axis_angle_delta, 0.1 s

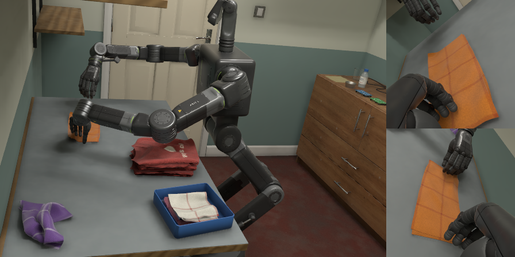R 547 -276 89, 3 8 -100, 31 95 9, 34, tips 15 22 124, 21 71 125, 4 71 125, -12 72 122, -27 74 109. L 581 47 19, 2 -18 -98, -11 98 -18, 32, tips 15 -23 125, 21 -70 125, 4 -71 125, -13 -71 122, -28 -73 110. Base. Camera 586 1617 784, -26 -88 -40, -96 23 13

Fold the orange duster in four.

right position: 0.0 0.0 0.0; gripper: 3.4; thumb: 0.0 0.0 0.0; index: 0.0 0.0 0.0; middle: 0.0 0.1 0.0; ring: 0.0 0.0 -0.1; little: 0.0 0.0 0.0
left position: 0.0 -0.3 -0.2; thumb: 0.0 0.0 0.0; index: 0.0 0.0 0.0; middle: 0.0 0.0 0.0; ring: 0.0 0.0 0.0; little: 0.0 0.0 0.0
base: 0.0 0.0 0.0
